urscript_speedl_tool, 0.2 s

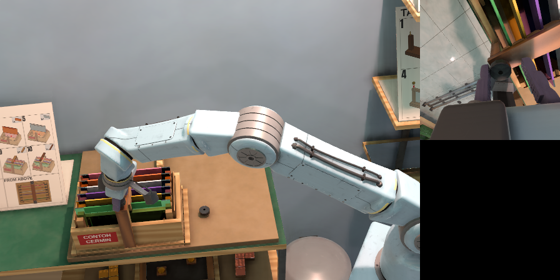R -292 1018 935, -19 98 4, 24 0 97, 44. Base. Camera 1218, -4 66 75, 100 7 0

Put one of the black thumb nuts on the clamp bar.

speedl(in_tool([-0.004, -0.012, -0.001, 0.01, -0.26, 0.00]), a=5)
rq_move(99)
set_base([0.000, 0.000, 0.00])
